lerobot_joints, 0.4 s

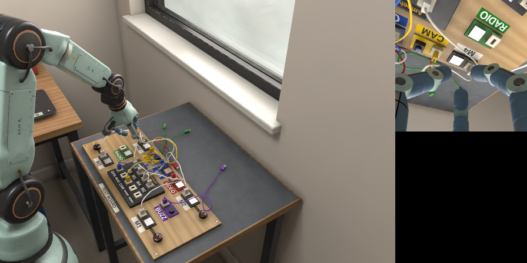R joints -6 4 124 1 24 -64, 425 51 134, 31 5 -95, 33 93 16, 26, tips 0 -21 146, 18 11 147, -18 10 147. Torso joints 228. Base. Camera -279 -744 934, 64 46 -61, 58 -81 0
{"j1.pos": -6.0, "j2.pos": 4.2, "j3.pos": 124.3, "j4.pos": 0.6, "j5.pos": 23.7, "j6.pos": -63.7, "grip.pos": 18, "thumb_x.pos": 0.0, "thumb_y.pos": -21.2, "thumb_z.pos": 146.4, "index_x.pos": 18.5, "index_y.pos": 10.6, "index_z.pos": 146.9, "middle_x.pos": -18.0, "middle_y.pos": 10.3, "middle_z.pos": 146.8, "t1.pos": 227.5, "forward.pos": 0.0, "left.pos": 0.0, "turn_left.pos": 0.0}

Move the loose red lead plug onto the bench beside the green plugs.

{"j1.pos": -5.2, "j2.pos": 3.9, "j3.pos": 122.0, "j4.pos": 1.8, "j5.pos": 27.1, "j6.pos": -66.4, "grip.pos": 12, "thumb_x.pos": 0.0, "thumb_y.pos": -17.6, "thumb_z.pos": 145.4, "index_x.pos": 12.3, "index_y.pos": 7.5, "index_z.pos": 144.4, "middle_x.pos": -12.5, "middle_y.pos": 7.3, "middle_z.pos": 144.3, "t1.pos": 227.5, "forward.pos": -0.1, "left.pos": 0.0, "turn_left.pos": 0.0}
